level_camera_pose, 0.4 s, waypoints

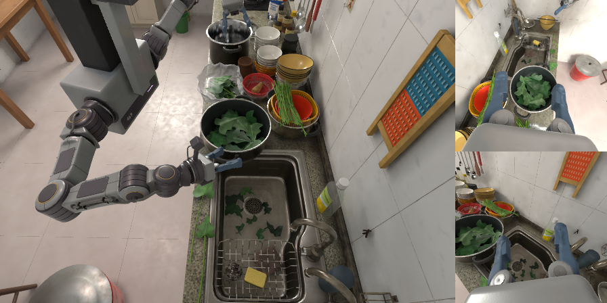R 2 564 372, 83 21 52, 56 -42 -71, 72. L 31 467 862, 15 56 -81, -97 23 -3, 72. Base. Camera 977, 0 82 57, 100 0 0
R501641343583521552556458429072 L508617465515556419403523497072 B500500500

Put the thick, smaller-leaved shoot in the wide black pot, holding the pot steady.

R516662324600496507505460408072 L508617466515556418403523497072
